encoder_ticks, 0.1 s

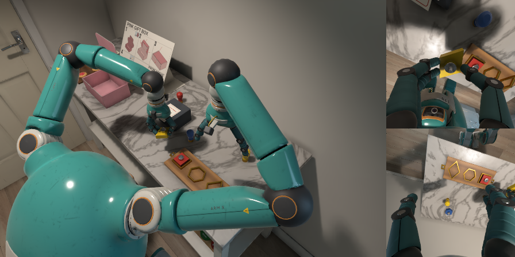R joints 154 99 -82 117 131 -114 -31, 330 -298 1141, 0 0 -100, 0 100 0, 126, tips 0 -75 146, 12 74 147, -12 74 147. L joints 148 44 -95 106 -58 76 4, 398 -16 991, 0 0 -100, 16 -99 0, 37, tips 0 27 145, 12 -27 147, -12 -27 147. Torso joints 389. Base. Camera -110 -489 1702, 58 38 -72, 50 -87 -6
3802,3176,1113,3381,3541,746,1695,126,0,-75,146,12,74,147,-12,74,147,3728,2554,963,3255,1390,2912,2098,37,0,27,145,12,-27,147,-12,-27,147,389,0,0,2048

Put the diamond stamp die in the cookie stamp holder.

3801,3178,1113,3381,3539,746,1692,126,0,-75,146,12,74,147,-12,74,147,3728,2551,963,3252,1391,2913,2097,23,0,10,140,12,-14,143,-12,-14,144,389,4,-4,2015
